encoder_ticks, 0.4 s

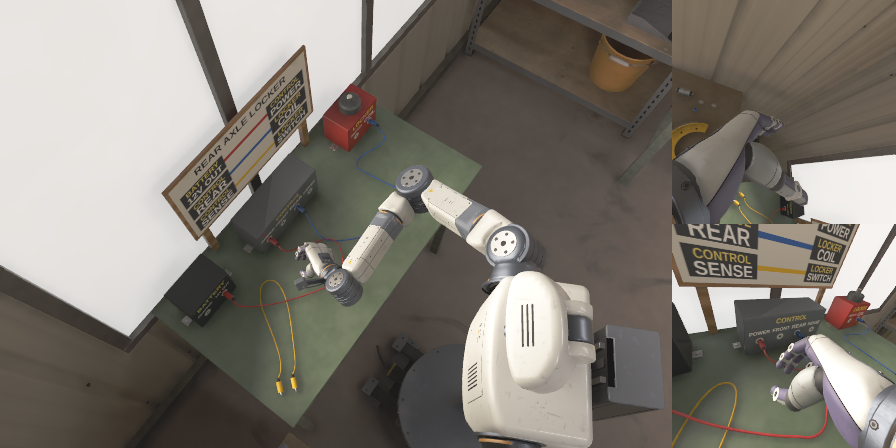R joints 49 41 -73 111 8 -107 139, 559 -244 847, 47 1 -88, 28 -95 14, 26, tips 15 26 124, 24 67 125, 6 67 125, -10 40 66, -21 39 59. L joints 114 67 -55 124 76 -100 152, 471 279 1370, 79 -54 -29, -42 -82 39, 96, tips 15 12 123, 21 -106 124, 4 -106 125, -13 -107 122, -28 -104 102. Torso joints 678. Base. Camera 338 229 2265, 10 -39 -92, -99 -16 -4
2608,2517,1219,3315,2144,834,3627,26,15,26,124,24,67,125,6,67,125,-10,40,66,-21,39,59,3345,2815,1426,3458,2909,915,3774,96,15,12,123,21,-106,124,4,-106,125,-13,-107,122,-28,-104,102,678,0,0,2048

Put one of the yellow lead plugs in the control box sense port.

2645,2477,1120,3337,2075,886,3542,26,15,27,124,24,67,125,6,67,125,-10,40,66,-21,39,59,3346,2814,1426,3458,2909,915,3773,96,15,12,123,21,-106,124,4,-106,125,-13,-107,122,-28,-104,102,677,0,0,2048
